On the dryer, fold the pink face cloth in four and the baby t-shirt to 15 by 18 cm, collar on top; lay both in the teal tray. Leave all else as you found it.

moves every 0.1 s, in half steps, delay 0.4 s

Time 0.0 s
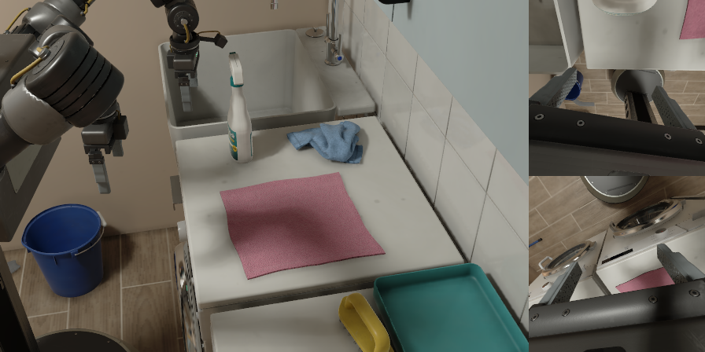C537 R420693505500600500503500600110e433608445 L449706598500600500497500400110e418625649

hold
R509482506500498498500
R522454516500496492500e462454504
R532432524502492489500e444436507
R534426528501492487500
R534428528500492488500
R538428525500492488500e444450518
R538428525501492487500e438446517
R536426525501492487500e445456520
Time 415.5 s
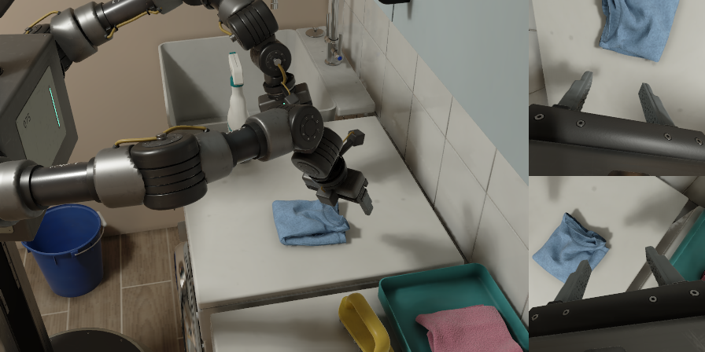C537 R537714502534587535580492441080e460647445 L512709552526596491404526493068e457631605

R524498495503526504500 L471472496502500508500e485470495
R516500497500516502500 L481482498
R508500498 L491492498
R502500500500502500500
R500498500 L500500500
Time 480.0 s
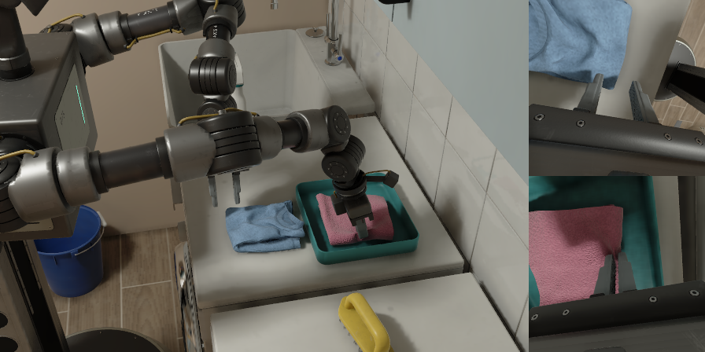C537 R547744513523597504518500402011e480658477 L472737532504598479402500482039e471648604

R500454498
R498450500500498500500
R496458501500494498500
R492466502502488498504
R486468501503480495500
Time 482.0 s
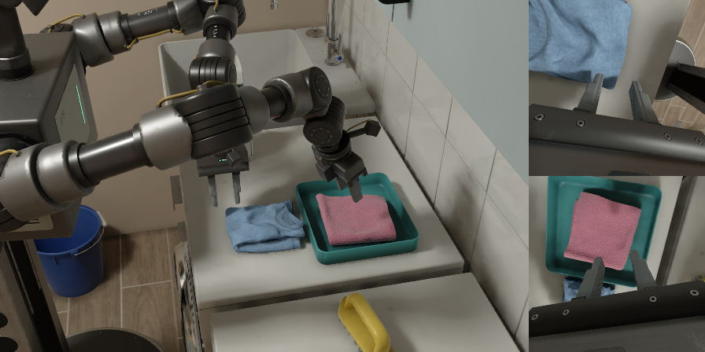C537 R539716513529594519554500416038e477634457 L472737532504598479402500482039e471648604

hold
R487500495500494500500
R471500490500486498500
R456498487500480498500 L498500502
R448500484502476500500 L498502502
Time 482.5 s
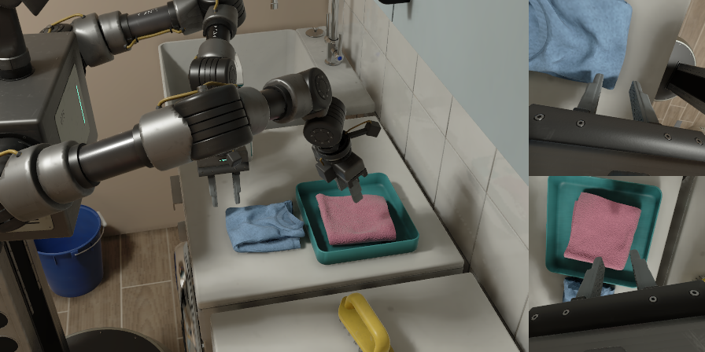C537 R539716513529594519554501416038e477634457 L472737532504598479402500482039e471648604

R444502485502476500500
R444502485502474500500 L500502502
R446502487502474500500 L500502502
R446504487502474500500e488488460
R447504491502474500500e488490464 L498502502
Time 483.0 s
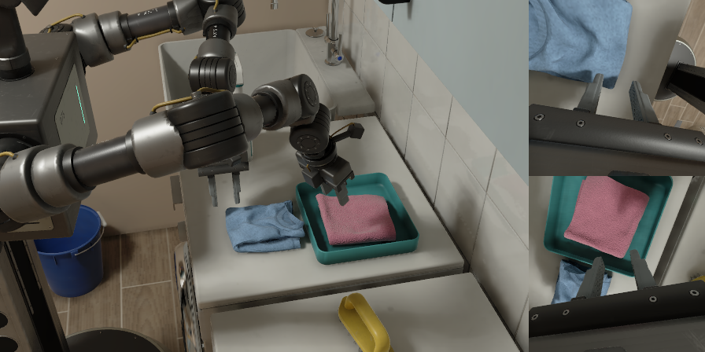C537 R529716511527593524566500425038e475632448 L472737533504598479402500482039e471648604

R447504491502474500500
R449504492500474500500 L500502502
R452504494500474500500 L500502502
R451506498502474500500 L500502502
R451508500502474500500 L498502502
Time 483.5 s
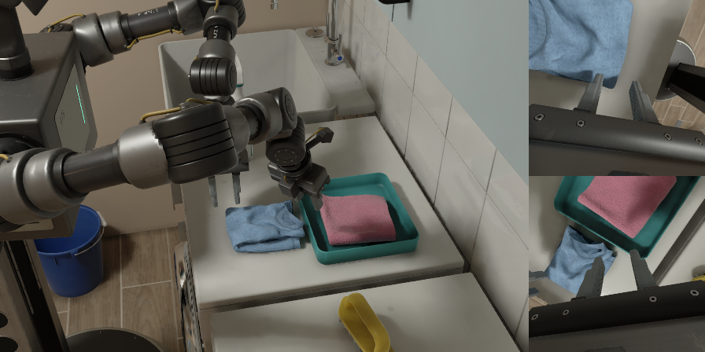C537 R515717508522593531581500442038e472629436 L472737533504598479402500482039e471649605

R451508500502474500500
R449508502502474500500 L500502502
R450510504502474500500 L500502502
R450514504502476500500e498504488 L500502502
R450518504504476501500e498506490 L498502502
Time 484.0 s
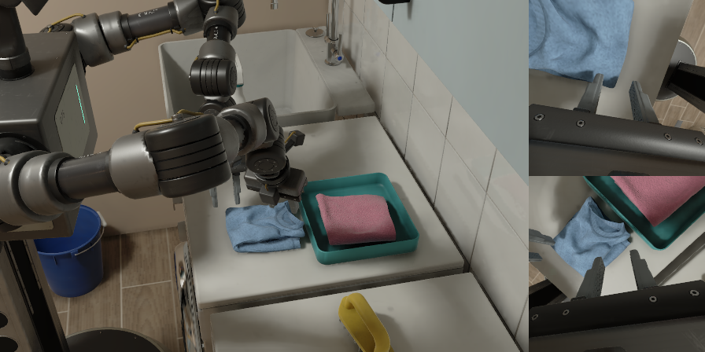C537 R503719507515592536593500462038e470630429 L472738533504598479402500482039e471649605

R450520506504474501500e500510492
R452522506502474500500e505516495 L500502502
R457526507502474500500e508520498 L500502502
R460530506502474502500 L500502502
R464536505502474502500 L498502502
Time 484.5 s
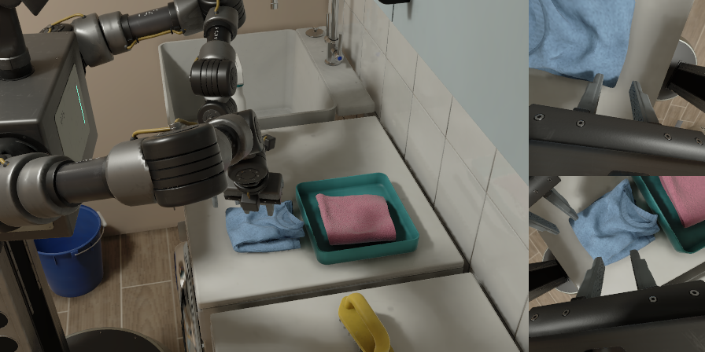C537 R490722508507591541599500484038e469631426 L472739534504598479402500482039e471650605

R471542506502476500500 L500502502
R476548505502480500500 L500502502
R485546505502484500500
R491540504500490500500
R494524501500494500500
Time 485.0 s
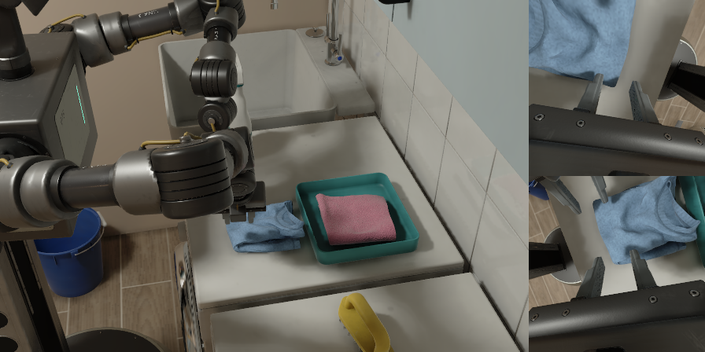C537 R479730509497590543600500508038e471636425 L472739534504598479402500482039e471650606

L498500500
R500500500
R500500500
R502500500500500500503 L500498502
R506496499 L495486507
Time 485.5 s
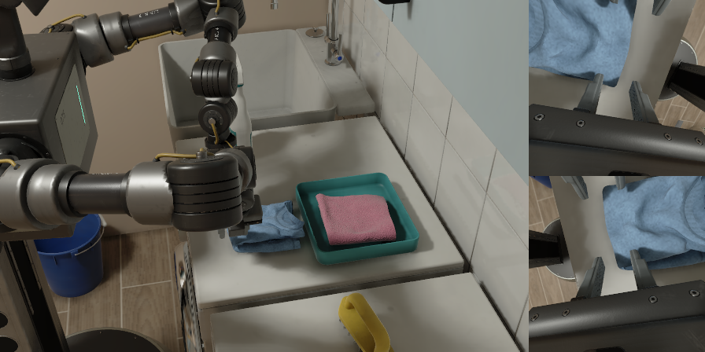C537 R476739510492590543598500518038e475644427 L472739535504598479402500482039e471650606

R510492500498500500508 L487472515
R513488501 L480456522
R515486505498500500505 L477446527
R518486507 L477442529
R520486506500502500505e498484511 L477442529
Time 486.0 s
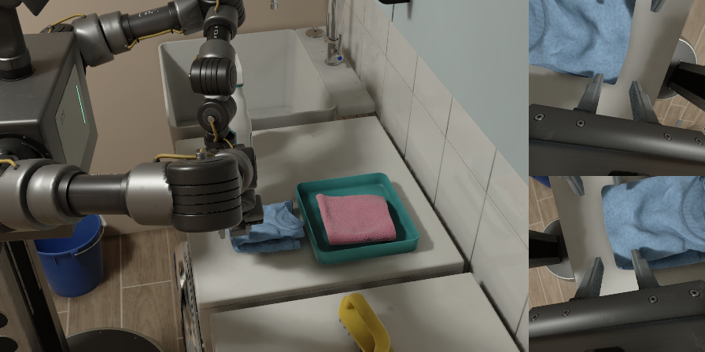C537 R477739510492590543598500518046e475644427 L471738536504598479402500482039e471650607

R518488507498502498500e499480516 L477442529
R518490507494500499505e502484522 L477440527
R517492513487500499500 L477440527
R518492519483500495505 L479442527
R517494523478500494500 L484452522e470458524
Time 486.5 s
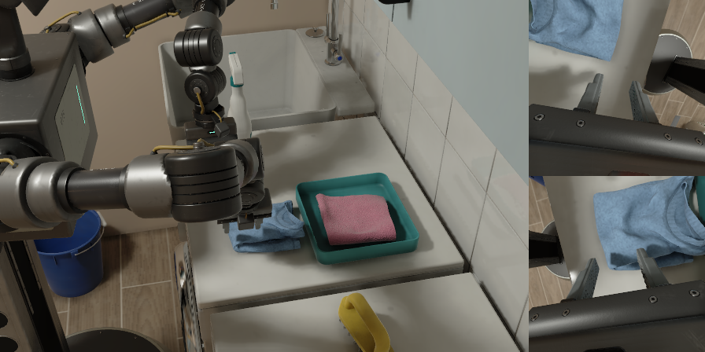C537 R482736511492590542598500518056e475641429 L465724543504598479402500482039e466639615

R517494525479500496503 L487466517
R515498525479500496500 L493482507
R513500524478500494503 L498494502
R511504522474500495500
R511506522474500495503 L500500500
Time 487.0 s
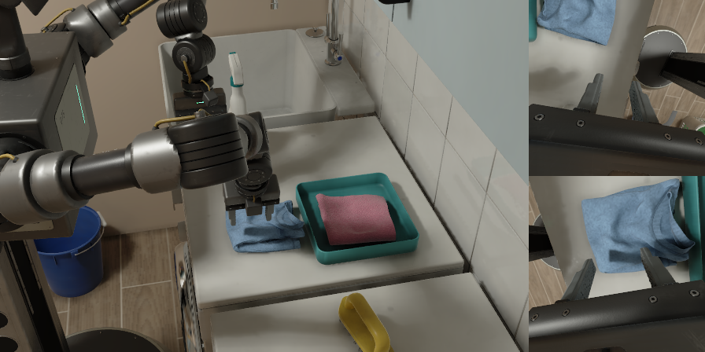C537 R486734516495596529598500518069e476636441 L460709549504598479402500482039e458628623

R508506521474500495500
R508506517476500495500
R504510511483500495500
R504514507491500498500
R503518504
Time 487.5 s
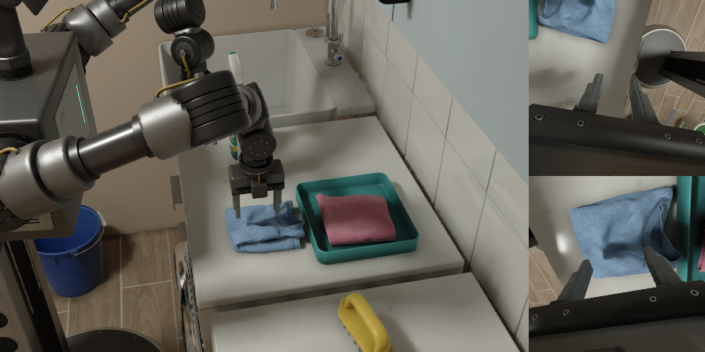C537 R490735521498600508598500518075e476632462 L460708550504598479402500482039e457626624

R503520504502500500500
R500520502504500501500
R498516502
hold
hold
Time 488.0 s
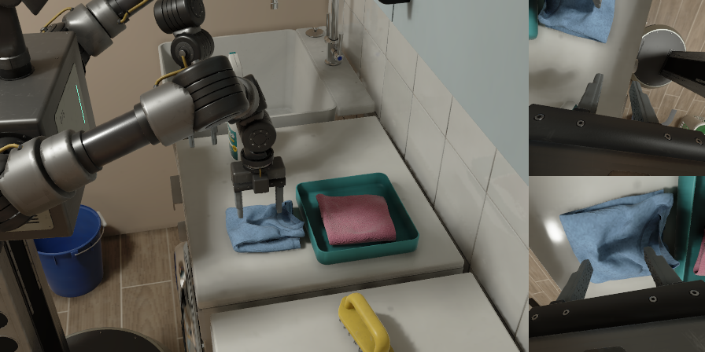C537 R491738524500600498598500517075e475633475 L460708550504598479402500482039e457626624

R500500500
hold
R500502500
R500510498
R500520498500498500500
R500526500
R498524500
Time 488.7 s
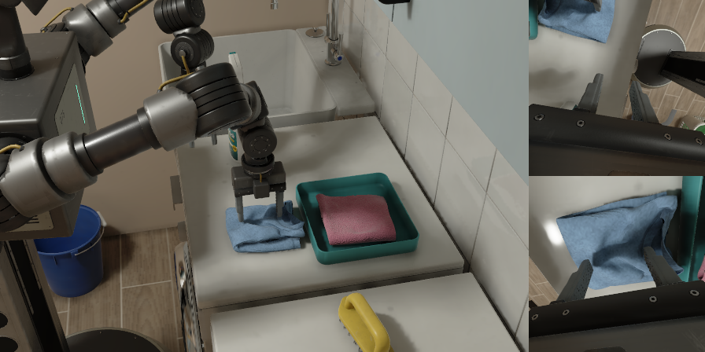C537 R491741524500600500598500517075e476635475 L460708550504598479402500482039e457626624

R500522500
R500520500
R500514500
hold
hold
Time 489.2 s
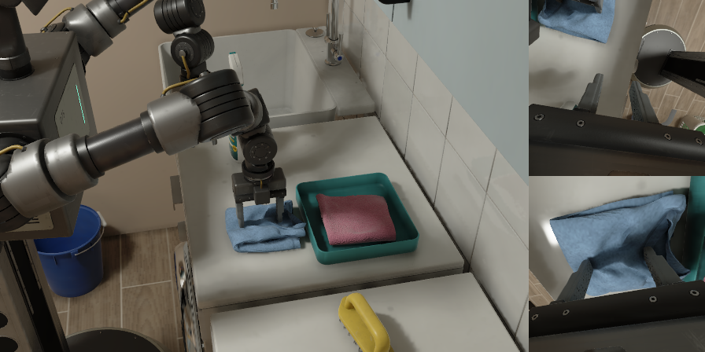C537 R491745524500600500598500518075e477639476 L460708550504598479402500482039e457626624

hold
R498502498500504500500
R495502495500510500500
R490502492500516500500
R487502488500522500500
R487502484500528502500
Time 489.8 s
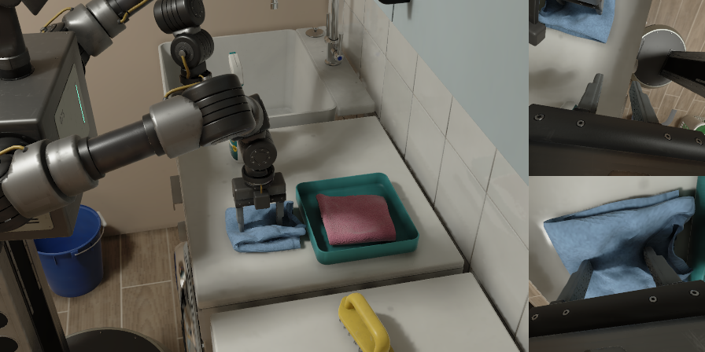C537 R491748524500600500598500518075e477641476 L460708550504598479402500482039e457626624

R486502482500532502500
R484502483500536500500
R485502485500538500500
R487502486500540502500
R489502488500538502500
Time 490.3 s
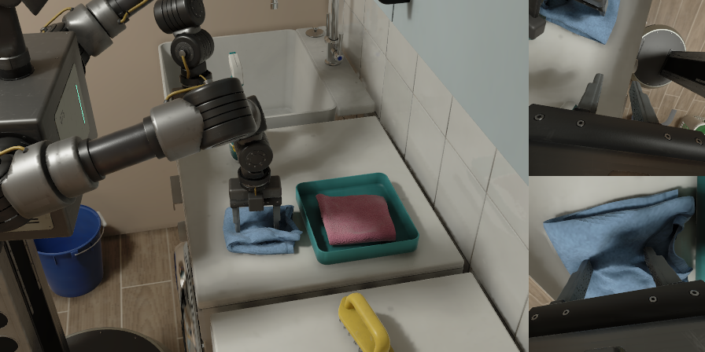C537 R489748522500600500600500503075e478641473 L460708550504598479402500482039e457626624

R492504491500538500500
R494502493500540500500
R495502497500540502500
R498504498500540502500
R500504500500540500500
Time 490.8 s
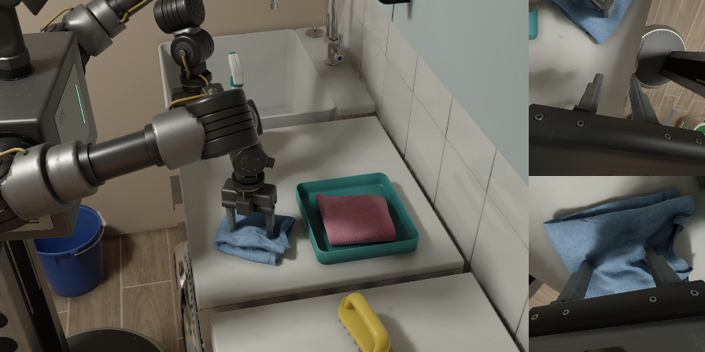C537 R485748519500600500595500470075e479643468 L460708550504598479402500482039e457626624

R500502500500538500500
R500502498500536502500
R500502498500530502500
R500502498500518500500
R498502500500508500500
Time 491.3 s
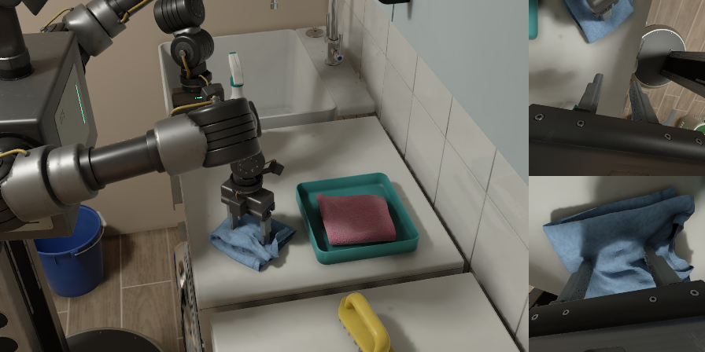C537 R485748518501600500579500439075e480645466 L460708550504598479402500482039e457626624

R498502500
hold
hold
R500502498500502500500
R500502498500512500500
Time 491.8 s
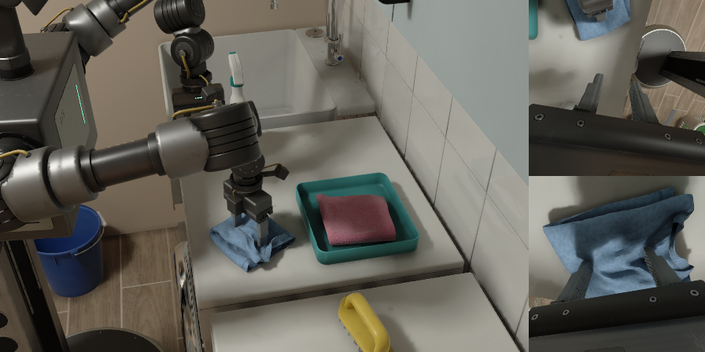C537 R485748518501600500565500424075e480646466 L460708550504598479402500482039e457626624

R500502500500526502500
R500502500500542502500
R500502500500554500500
R500502498500558500500
R498502500500560500500
R498502500500560500500
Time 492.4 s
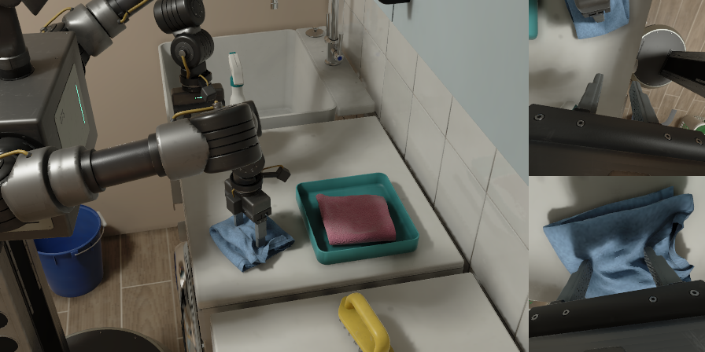C537 R485748518500600500555500417075e480647465 L460708550504598479402500482039e457626624

R500502500500560500500
R500502498500558502500
R500504500502558502500
R500502500502560500500
R500502498500560500500
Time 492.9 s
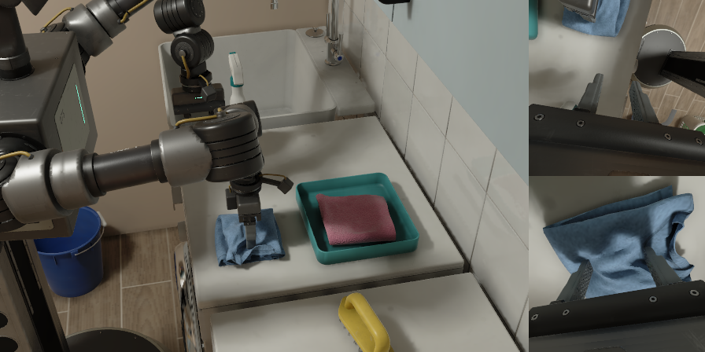C537 R485748518500600500507500400075e481651464 L460708550504598479402500482039e457626624

R498502500500560500500
R500502500500560500500
R500502500500560500500
R500504500500558500500
R500502500500560500500
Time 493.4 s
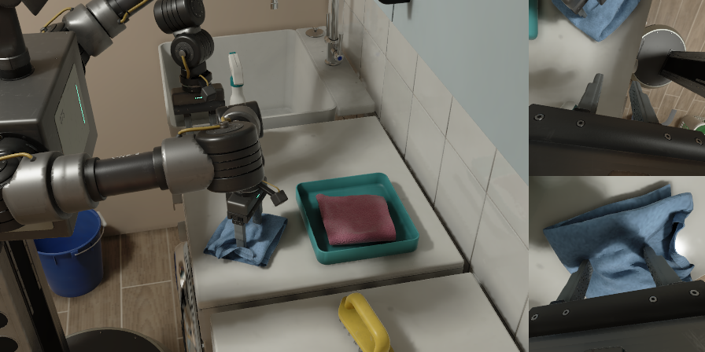C537 R485748518500600500457500410075e482654463 L460708550504598479402500482039e457626624

R500502500500560500500
R500502500500558500500
R500502500502556500500
R500504500502546500500
R500504500500534500500
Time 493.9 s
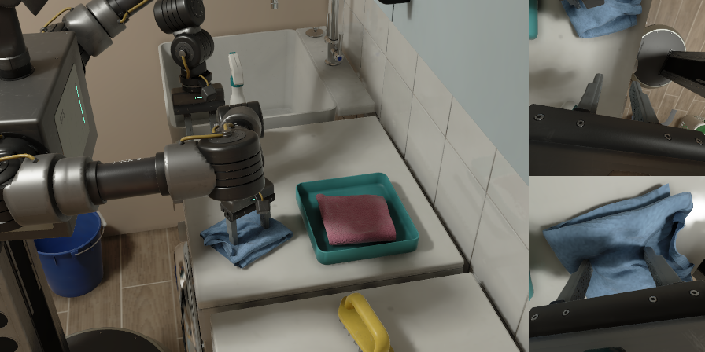C537 R485748518500600500417500444075e482658462 L460708550504598479402500482039e457626624

R500502500500518500500
hold
R502502500500502498500
hold
hold
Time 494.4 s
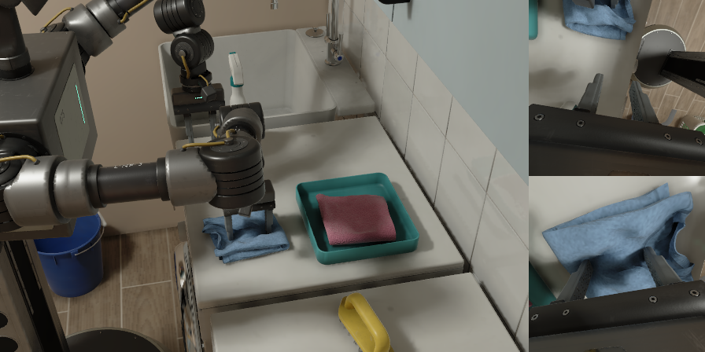C537 R485748518500600500402500480075e482661461 L460708550504598479402500482039e457626624

R500494498e498490502
R500484498500500500497e498472498
R500476500e495458505
R500470500e494452501 L502500500
R500470500e494458501 L511506494
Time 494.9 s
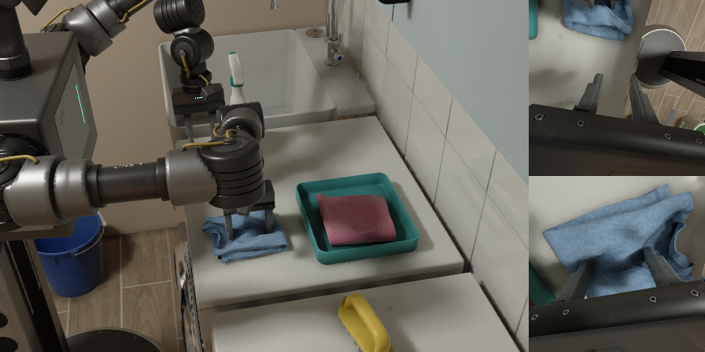C537 R485748518500600500402500482075e482661461 L460708550504598479402500482039e457626624

R500474500e494466501 L522516487
R500484500502500502500e496478499 L537526480
R502492500502500502492e498488492 L546532476
R505496497505500503500e501500484 L548534476
R511498496509502504494 L548534476
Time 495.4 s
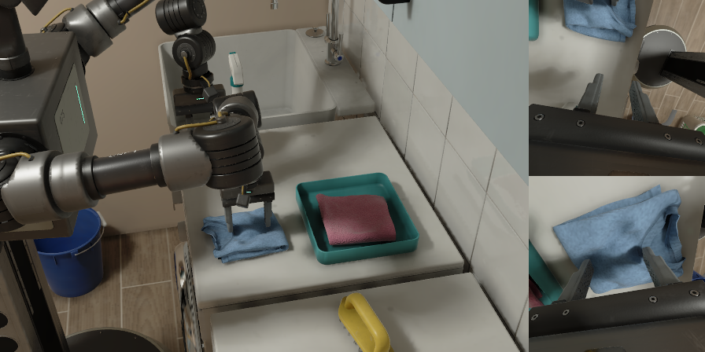C537 R484741518500600500402500482072e481651461 L461709549504598479402500482039e457626624

R516498490509502506500 L549534478
R522498487509500504494 L549536478
R530498486509500504500 L547536480500500500500
R533500483509500506494 L547536480498500502500
R537500480509500506500 L547536482
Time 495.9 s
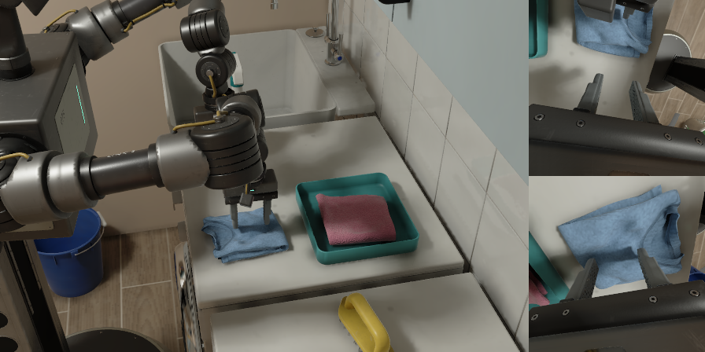C537 R486740518498600505402499482058e481649458 L473717543503598480402499482039e463633617

R540498477509500504494 L547538482498500502500
R546498474509502504500 L547536482500500502500
R546500474509502504497 L545538482501500504500
R538500478507500503500 L545538482499500504500
R529500482505500503500 L544538485e510524471
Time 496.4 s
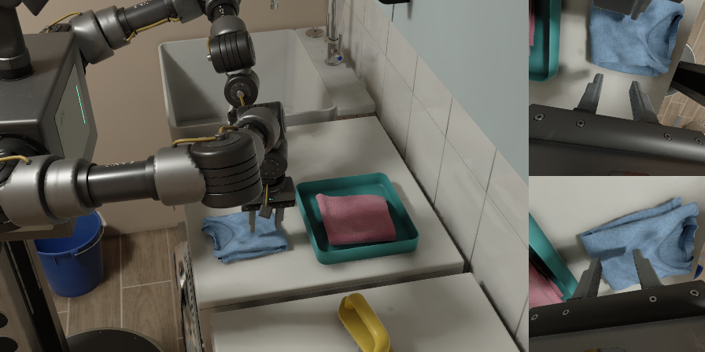C537 R494739513493599513402495482041e481651450 L485727538501598479402498482039e468641610

R517498492502500502500 L537532490
L527522494500498500500
L514510497
L504502499500500500500
hold
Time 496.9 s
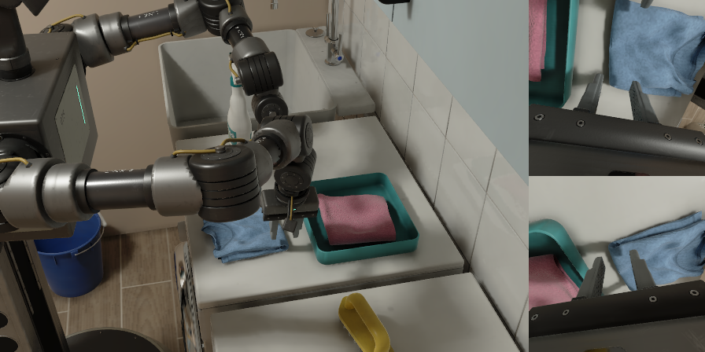C537 R504739507489598519402493482037e481653444 L497737533498598479402494483039e472649602

hold
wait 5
R498500502500498500500 L496502501500498500500
R501502504500496500500 L494504501498496500500
R502506508500492500500 L491506504498492500500
R502508508500490500500 L491510504500490502497
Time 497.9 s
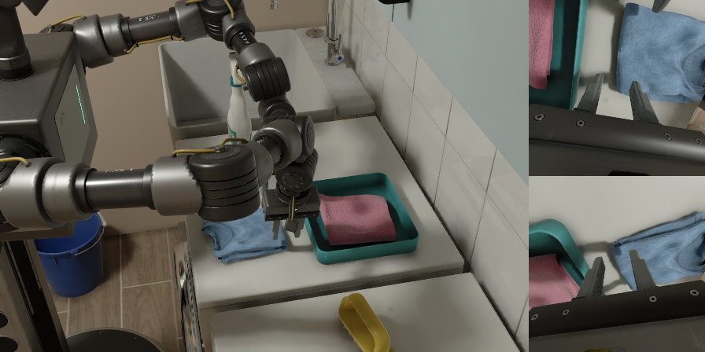C537 R504739507490598519402493482037e481653444 L500739533498598479402494482039e472651599

R501510506500490500500 L491514504500490502500
R501514504500492500500 L494516501500492500500
R500520502 L496518501
R498522502 L496522501500498500500
R500522500 L498522502
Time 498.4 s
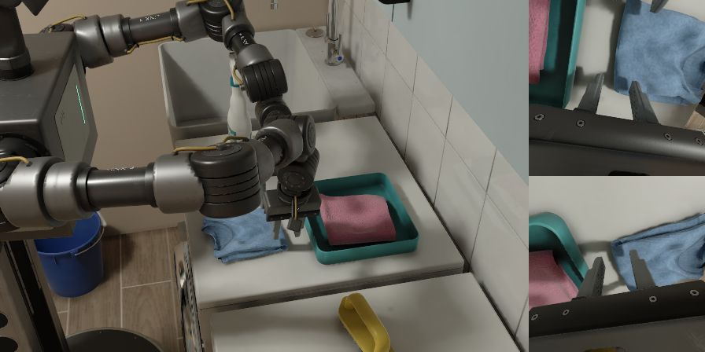C537 R505740509488598518403493476037e481653446 L498741533498598478403493476036e472652601

R500518500 L498516502
L498508500
hold
hold
L500500500
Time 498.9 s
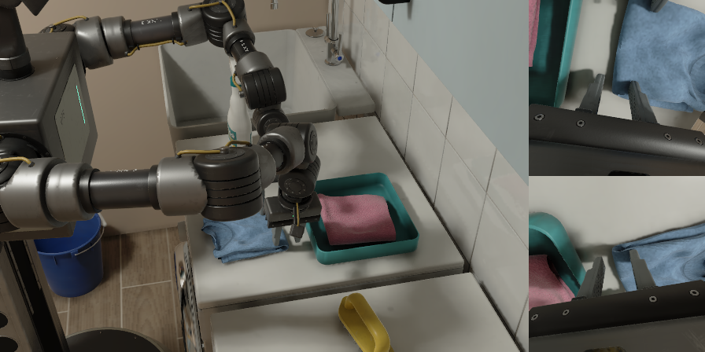C537 R505746509488598518404493474037e482656448 L497746534499598478404493473036e473656601

L500502500
R500506502 L500506500
R498510502 L500508498
R498510500 L500508498
R498506500 L500506498
R500504500 L500504500
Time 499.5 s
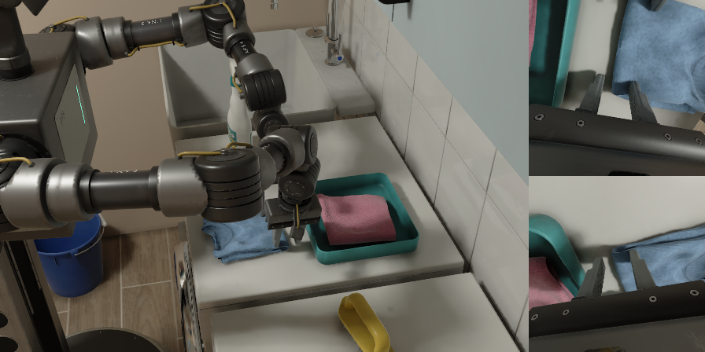C537 R505746509488598518404493474037e482657448 L497746534499598478404493473036e473657602

R498504502 L500504500
R500504502
R498504500500500500492 L500502498500500500493
R496502499 L498502498
R493500497500500500490 L493502497500500500486
